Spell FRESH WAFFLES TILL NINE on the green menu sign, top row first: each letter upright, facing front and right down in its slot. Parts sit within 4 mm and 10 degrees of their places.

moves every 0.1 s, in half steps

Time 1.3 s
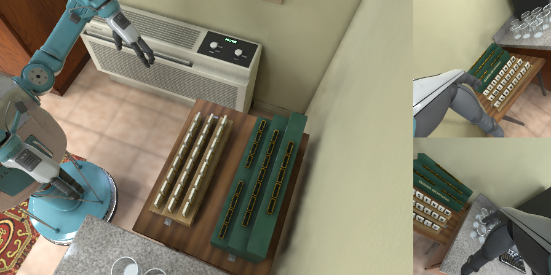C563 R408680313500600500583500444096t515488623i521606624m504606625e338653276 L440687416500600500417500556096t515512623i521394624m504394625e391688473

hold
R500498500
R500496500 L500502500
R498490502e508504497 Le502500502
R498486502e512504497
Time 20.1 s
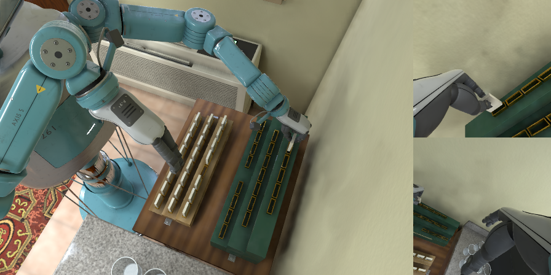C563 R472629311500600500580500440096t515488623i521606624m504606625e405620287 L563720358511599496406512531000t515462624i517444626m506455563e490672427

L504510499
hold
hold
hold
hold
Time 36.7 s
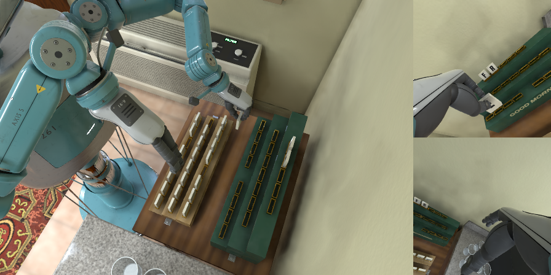C563 R472629311500600500580500440096t515488623i521606624m504606625e405620287 L521713375511599496406512531000t515463624i516445625m507455563e480665457

L562448416
L564456416
L568464411
L569476409
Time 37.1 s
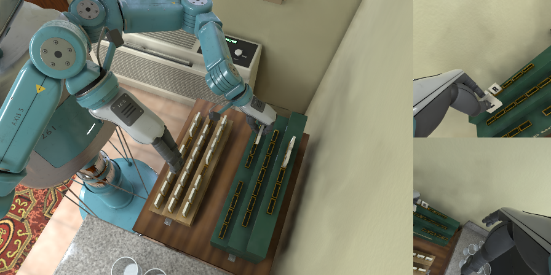C563 R472629311500600500580500440096t515488623i521606624m504606625e405620287 L537703355511599496406511531000t515463624i516445625m507455563e488668438

L569492409
L566518413
L561548422
L548566440e495518426
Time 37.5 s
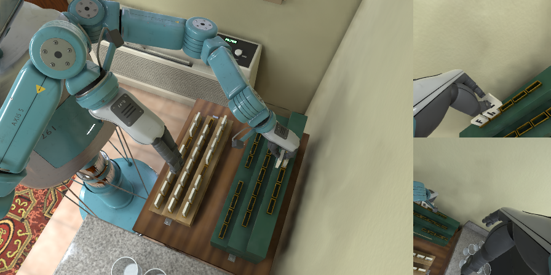C563 R472629311500600500580500440096t515488623i521606624m504606625e405620287 L550708337510599497406511531000t515463624i516445625m507455563e491670416

L529572465e493520454
L514564486
L504550497
L502528500
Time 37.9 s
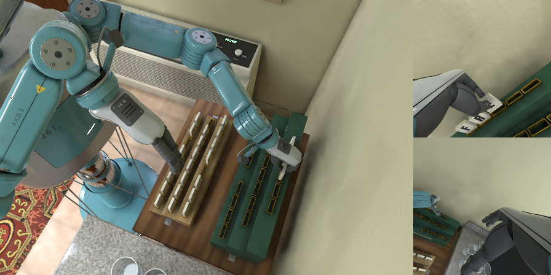C563 R472629311500600500580500440096t515488623i521606624m504606625e405620287 L553719334511599497406512531000t515463624i516445625m507455563e490674409

L500512502
L500504502
hold
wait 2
L502504500
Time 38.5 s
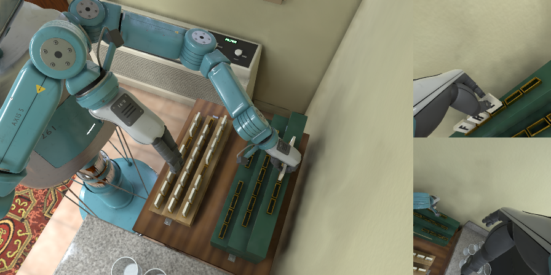C563 R472629311500600500580500440096t515488623i521606624m504606625e405620287 L553721334512599496406512531000t515463624i516445625m507455563e490675409

L502508500
L502512500
L500512500
L500512500
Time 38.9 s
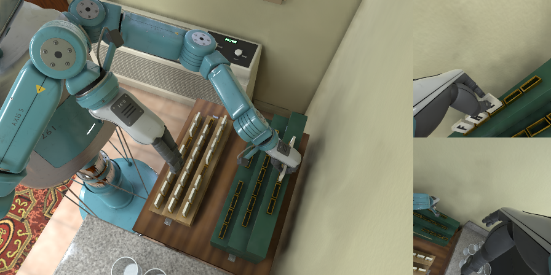C563 R472629311500600500580500440096t515488623i521606624m504606625e405620287 L553723334512599496406512531000t515463624i516445625m507455563e489676409

L500512500
L500512500
L500510500
hold
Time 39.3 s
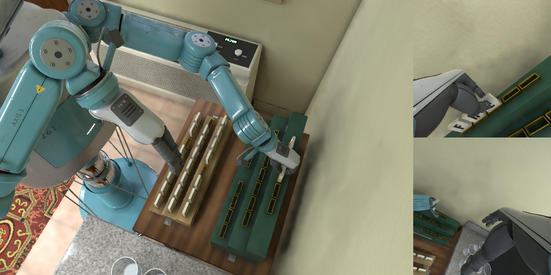C563 R472629311500600500580500440096t515488623i521606624m504606625e405620287 L553725334511599496406512531000t515463624i516445625m507455563e489677408

hold
Lt501492498i501509497
L500502500t501496499i501504499
Lt500500499i500499500
L500500500t500501500i500499500
L500498500t500502500i500498500
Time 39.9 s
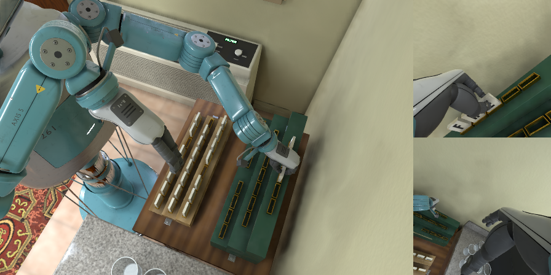C563 R472629311500600500580500440096t515488623i521606624m504606625e405620287 L553725334511599496406512531000t515464624i516443626m507455563e489677408

L500494500t500502500i500498500
L500486500t500504500i499496500
L500478500t500505500i499494500m500501505
L498462502m500501504
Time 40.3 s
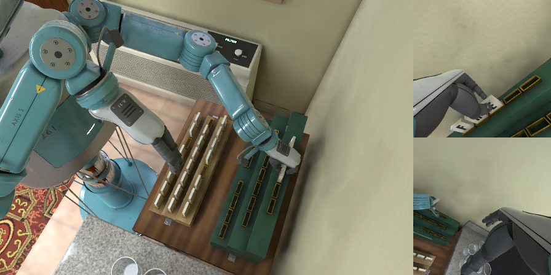C563 R472629311500600500580500440096t515488623i521606624m504606625e405620287 L553722334512599496406512531007t515469624i516438626m507456565e489676409

L491450507m500501507
L470450527
L448460546m499499504e505486572
L432482563m499500502e499492587
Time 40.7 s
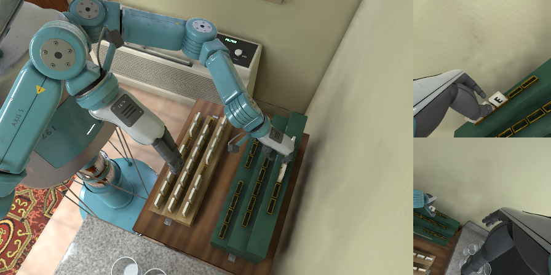C563 R472629311500600500580500440096t515488623i521606624m504606625e405620287 L546712341512599496406513531009t515470624i515436626m506456571e491673417

L423502570m500500502e491500590
L419518570m500500502e485504589
L421526570m500500502e480502584
L421534570m500500502e475500580
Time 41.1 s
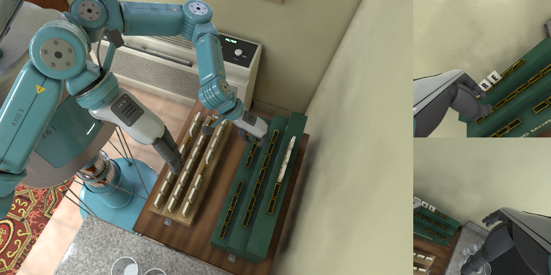C563 R472629311500600500580500440096t515488623i521606624m504606625e405620287 L531715354512599496406513531009t515470624i515436626m506456573e488673436

L423538570e473498575
L423544568e472496571
L425548566e471492565
L427550565
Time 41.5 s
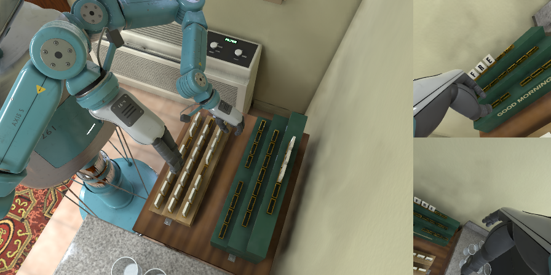C563 R472629311500600500580500440096t515488623i521606624m504606625e405620287 L513725369512599496406513531009t515470624i515436626m506456574e482672451

L429552565
L430554563
L432558561
L434562558
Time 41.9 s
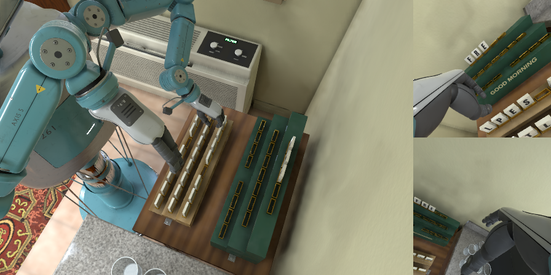C563 R472629311500600500580500440096t515488623i521606624m504606625e405620287 L499737383512599496406513531009t515470624i515436626m506456574e475670462

L435566556
L439572553
L443576551
L450582546
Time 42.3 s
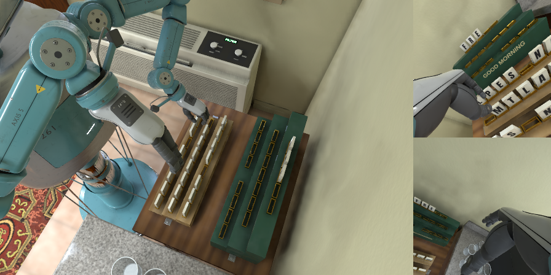C563 R472629311500600500580500440096t515488623i521606624m504606625e405620287 L486752394512599496406512531009t515470624i515436626m506456574e470672467

L457586539
L468586527
L480578517e496540484
L491562509
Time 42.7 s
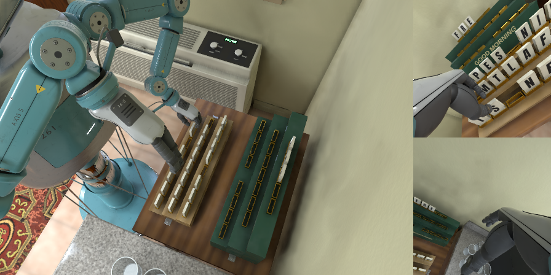C563 R472629311500600500580500440096t515488623i521606624m504606625e405620287 L480769399512599496406512531009t515470624i515436626m506456574e468680465

L498546502
L498526500
L500508500
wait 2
Lt500496501i500506500
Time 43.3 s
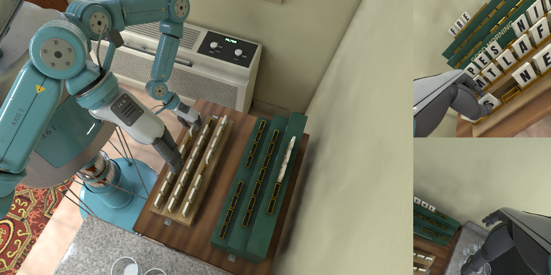C563 R472629311500600500580500440096t515488623i521606624m504606625e405620287 L480773399512599496406512531009t515470624i515436626m506456574e468683464

hold
Lt500496500i501507500
Lt500494500i501507500
Lt500494500i501507500
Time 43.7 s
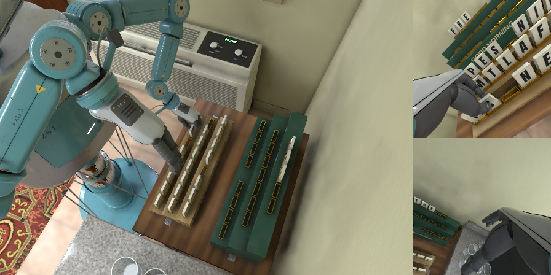C563 R472629311500600500580500440096t515488623i521606624m504606625e405620287 L480773399512599496406512531000t515465625i516443626m506456574e468683464

Lt500495500
Lt500497498i501507497
L500502500t501492497i502509497m500500497
Lt502487495i502511496
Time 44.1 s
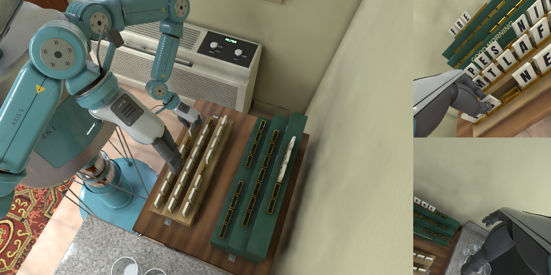C563 R472629311500600500580500440096t515488623i521606624m504606625e405620287 L480773399512599496406512531000t515466625i517448626m506456574e468683464

Lt501485495i501508497m500500497
L500492500t501487496i501507497m500500497
L500476500i501507497m500500497
L505454495
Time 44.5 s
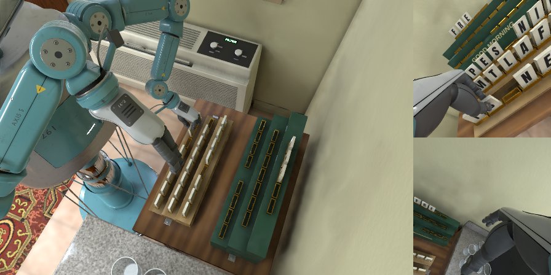C563 R472629311500600500580500440096t515488623i521606624m504606625e405620287 L480771399511599496406512531000t515466625i517449625m506456569e468682464

L510432488m500500497
L521416477
L529408465m500500497
L540408454
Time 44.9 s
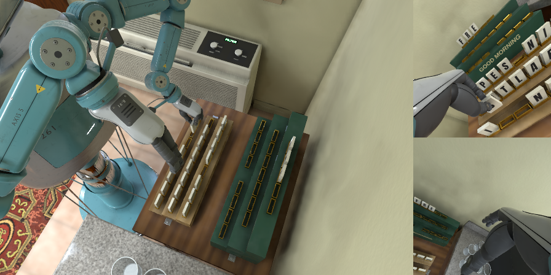C563 R472629311500600500580500440096t515488623i521606624m504606625e405620287 L484755394512599496406512531000t515466625i517449625m506456566e470674466

L547412449t502486496m500500497
L550416442
L553420438
L555424435i501506497m500499499e532498459
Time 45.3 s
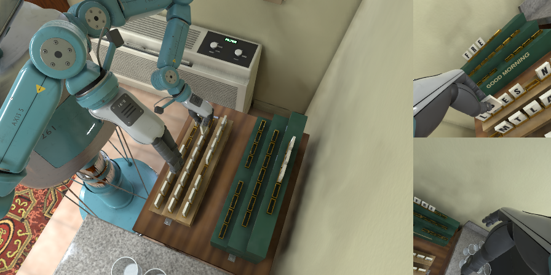C563 R472629311500600500580500440096t515488623i521606624m504606625e405620287 L495737383511599496406512531000t515466625i517449625m506456563e474672463

L559428435
L561432432
L562436430
L564438428
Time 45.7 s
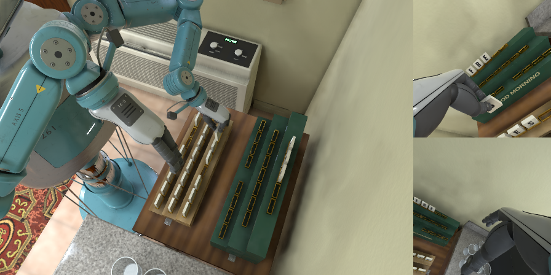C563 R472629311500600500580500440096t515488623i521606624m504606625e405620287 L507723369511599496406512531000t515466625i517449625m506455563e481672452

L564442426
L566446424
L568450423
L569456421e526490415
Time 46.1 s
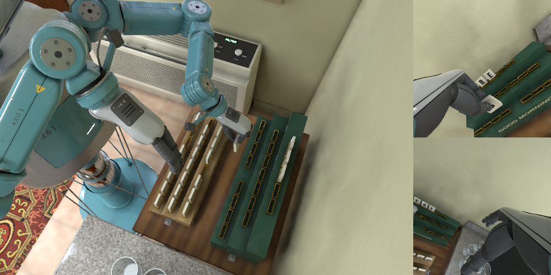C563 R472629311500600500580500440096t515488623i521606624m504606625e405620287 L521711353511599497406511531000t515466625i517449625m506455563e488673436

L571462419
L573472419
L573486417
L571508419
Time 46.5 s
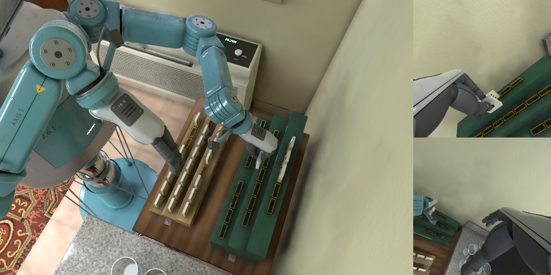C563 R472629311500600500580500440096t515488623i521606624m504606625e405620287 L534705338511599497406511531000t515466625i517449625m506455563e491671416

L568534423
L554554442
L533564465
L516560486e491516479
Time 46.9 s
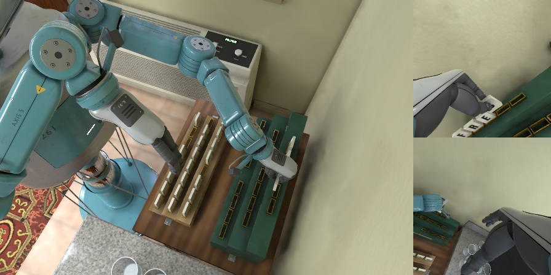C563 R472629311500600500580500440096t515488623i521606624m504606625e405620287 L547714323510599497406511531000t515466625i517449625m506455563e489673399

L508546497
L502528500
L500514500
L500504500500500498500
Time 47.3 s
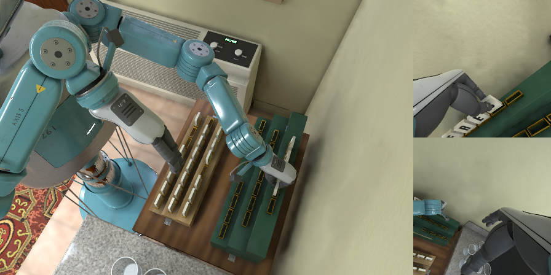C563 R472629311500600500580500440096t515488623i521606624m504606625e405620287 L548721322511599496406512531000t515466625i517449625m506455563e488675398

hold
hold
L500502500500500502500t503485495i501505497
L504504499503500506500
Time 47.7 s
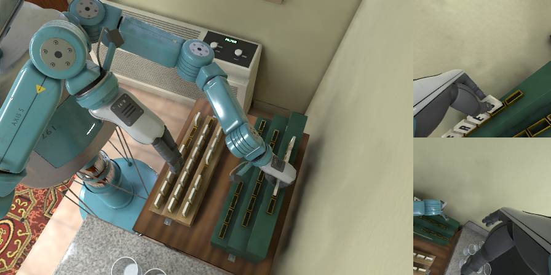C563 R472629311500600500580500440096t515488623i521606624m504606625e405620287 L548721322512599496406512531000t515466625i517449625m506455563e488675398

L508506497504500512500
L506510497504500512500
L502510498
L502510500
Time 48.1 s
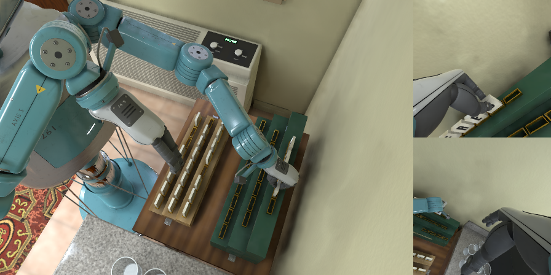C563 R472629311500600500580500440096t515488623i521606624m504606625e405620287 L549722322505600499405505532000t516466625i517449625m506455563e487674395

L500512500
L500512500
L500512500
L500508500
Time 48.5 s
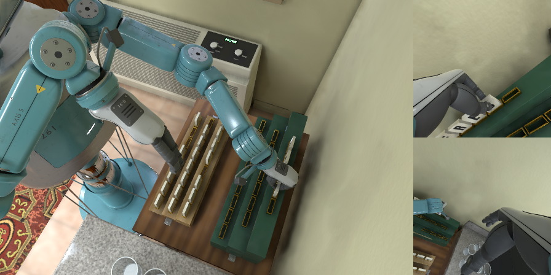C563 R472629311500600500580500440096t515488623i521606624m504606625e405620287 L549725322505600499405505532000t516466625i517449625m506455563e487675394

L500504500
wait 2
L500502500t501491498i500503499
Lt500499500i500501500
Lt500501500i500499500
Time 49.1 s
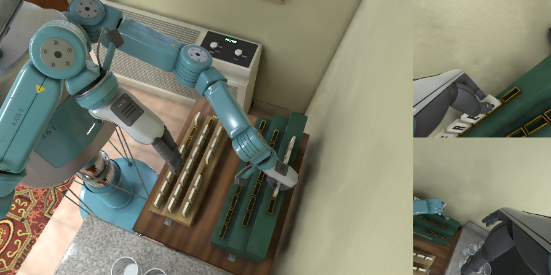C563 R472629311500600500580500440096t515488623i521606624m504606625e405620287 L549725322505600499405506532001t515467625i516448626m506455563e486675394

Lt500501500i500498501
L500498500t501501500
L500494500t500502500i499497501
L500486500t500506499i498488501m500501503
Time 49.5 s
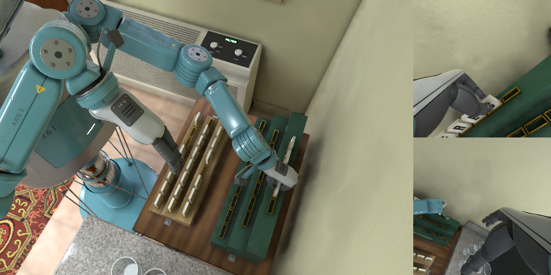C563 R472629311500600500580500440096t515488623i521606624m504606625e405620287 L549725322505600499405505532005t516470625i516445627m506455563e487675394

L500478500t500506499i498486500m500501506
L496460501t500503499i499489500m500500506
L486448500500500498500t500499500m500502505
L456450500t500497500i501501498m500502504
